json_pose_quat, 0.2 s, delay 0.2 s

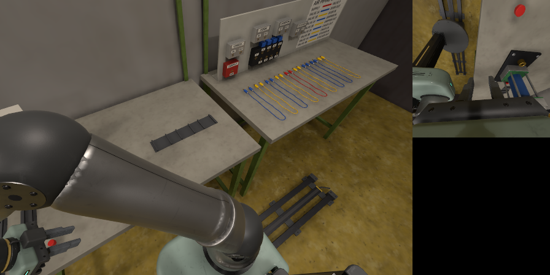R 272 371 128, 13 -55 -82, 97 23 0, 33. Base. Camera -3 110 678, 53 -33 -78, -53 -85 0
{"arm": {"position": [0.272, 0.371, 0.128], "rotation": [0.234, 0.594, 0.748, -0.182], "gripper": 0.033}, "base": [0.000, 0.000, 0.000]}

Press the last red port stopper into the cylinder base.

{"arm": {"position": [0.319, 0.453, 0.095], "rotation": [0.302, 0.559, 0.738, -0.228]}}
